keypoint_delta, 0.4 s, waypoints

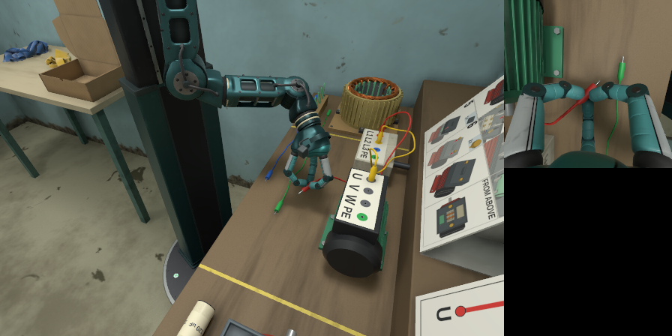R 121 526 529, -5 93 -36, -62 26 74, 10, tips 0 -15 135, 9 5 134, -12 7 136. Base. Camera 1355, -3 65 76, 100 5 0

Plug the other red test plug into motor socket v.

R514416476534481475564486465t500504498i499499500m507495494 B500500500
